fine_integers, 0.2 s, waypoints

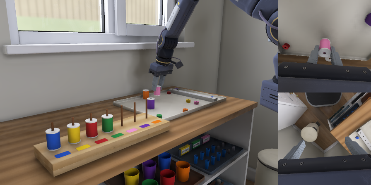R 377 -10 292, 0 0 -100, 0 100 0, 110. L 503 499 67, 21 16 -97, -61 79 0, 30. Base. Camera -527 665 289, 97 -8 -23, -8 -100 0
37722,-982,29151,1,-31391,25,11000,50342,49914,6670,-9305,27346,1197,2990,0,0,0

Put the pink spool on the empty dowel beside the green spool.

37666,-903,29187,2,-31404,12,11000,43310,55373,10493,-11101,26789,1356,2603,17,-4,-6
